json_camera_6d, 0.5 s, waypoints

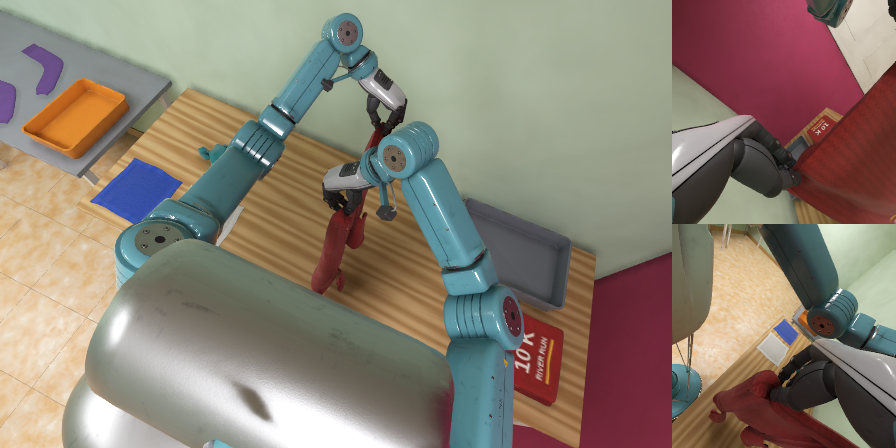R 19 -33 680, 7 50 86, -91 -33 27, 0, tips 16 42 124, 21 59 124, 2 52 126. L 116 -223 782, 8 50 86, -91 -32 28, 0, tips 16 -31 124, 21 -47 125, 4 -45 125. Base. Camera 1296, 8 -44 -90
{"right": {"position": [0.019, -0.033, 0.680], "rotation": [-0.418, 0.800, -0.430, -0.905, -0.328, 0.269], "gripper": 0.000, "thumb": [0.016, 0.042, 0.124], "index": [0.021, 0.059, 0.124], "middle": [0.002, 0.052, 0.126]}, "left": {"position": [0.116, -0.223, 0.782], "rotation": [-0.415, 0.802, -0.430, -0.906, -0.320, 0.277], "gripper": 0.000, "thumb": [0.016, -0.031, 0.124], "index": [0.021, -0.047, 0.125], "middle": [0.004, -0.045, 0.125]}, "base": [0.000, 0.000, 0.000]}

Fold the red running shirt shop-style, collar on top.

{"right": {"position": [0.019, -0.033, 0.680], "rotation": [-0.418, 0.800, -0.430, -0.905, -0.329, 0.270], "gripper": 0.000, "thumb": [0.019, 0.069, 0.111], "index": [0.020, 0.046, 0.119], "middle": [0.005, 0.041, 0.120]}, "left": {"position": [0.116, -0.223, 0.782], "rotation": [-0.415, 0.802, -0.430, -0.906, -0.321, 0.277], "gripper": 0.000, "thumb": [0.019, -0.061, 0.112], "index": [0.018, -0.029, 0.115], "middle": [0.005, -0.037, 0.119]}, "base": [0.006, -0.017, 0.000]}
